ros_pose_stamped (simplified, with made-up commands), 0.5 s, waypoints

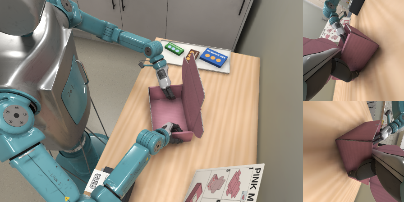R 534 -114 25, 69 -8 -72, -1 99 -12, 3, tips 14 42 124, 20 60 123, 4 60 123. L 507 125 22, 42 -7 -91, -14 98 -14, 14, tips 15 -39 122, 20 -67 124, 4 -68 124. Base. Camera 419 -513 848, 0 58 -81, 100 0 0
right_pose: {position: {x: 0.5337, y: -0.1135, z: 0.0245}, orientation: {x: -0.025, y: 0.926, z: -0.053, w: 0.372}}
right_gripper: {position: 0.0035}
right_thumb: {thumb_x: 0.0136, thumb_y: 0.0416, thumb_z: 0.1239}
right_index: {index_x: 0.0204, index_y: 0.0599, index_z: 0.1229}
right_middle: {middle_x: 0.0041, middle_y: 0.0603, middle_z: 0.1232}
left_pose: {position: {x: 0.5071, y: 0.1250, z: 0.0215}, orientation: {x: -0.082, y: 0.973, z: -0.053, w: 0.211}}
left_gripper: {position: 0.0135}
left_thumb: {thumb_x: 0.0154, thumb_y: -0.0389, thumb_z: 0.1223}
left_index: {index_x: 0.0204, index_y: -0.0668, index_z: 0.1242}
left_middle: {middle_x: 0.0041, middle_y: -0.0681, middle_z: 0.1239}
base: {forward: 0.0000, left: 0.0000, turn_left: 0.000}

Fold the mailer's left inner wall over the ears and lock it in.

right_pose: {position: {x: 0.5318, y: -0.1148, z: 0.0136}, orientation: {x: -0.027, y: 0.927, z: -0.058, w: 0.371}}
right_gripper: {position: 0.0000}
right_thumb: {thumb_x: 0.0192, thumb_y: 0.0736, thumb_z: 0.1072}
right_index: {index_x: 0.0199, index_y: 0.0486, index_z: 0.1182}
right_middle: {middle_x: 0.0049, middle_y: 0.0540, middle_z: 0.1207}
left_pose: {position: {x: 0.5074, y: 0.1201, z: 0.0241}, orientation: {x: -0.085, y: 0.970, z: -0.083, w: 0.213}}
left_gripper: {position: 0.0000}
left_thumb: {thumb_x: 0.0194, thumb_y: -0.0637, thumb_z: 0.1102}
left_index: {index_x: 0.0206, index_y: -0.0580, index_z: 0.1212}
left_middle: {middle_x: 0.0042, middle_y: -0.0636, middle_z: 0.1225}
base: {forward: 0.0001, left: 0.0000, turn_left: 0.000}
